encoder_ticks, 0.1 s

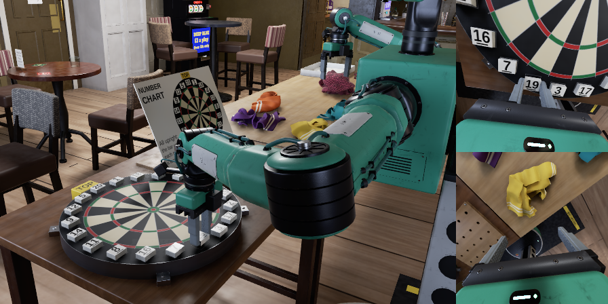R joints 103 91 -78 122 -76 111 -118, 392 -478 252, -1 0 -100, -48 -88 0, 110. L joints 62 94 -74 130 84 -79 37, 379 446 44, 0 -1 -100, 0 -100 1, 33. Torso joints 572. Base. Camera -64 1085 545, 47 -80 -37, -86 -52 2
3224,3081,1165,3431,1182,3316,706,110,2753,3118,1208,3529,3000,1147,2469,33,572,0,0,2048

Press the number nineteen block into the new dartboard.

3224,3080,1164,3431,1182,3316,706,110,2746,3117,1202,3527,2991,1159,2470,23,572,0,0,2048
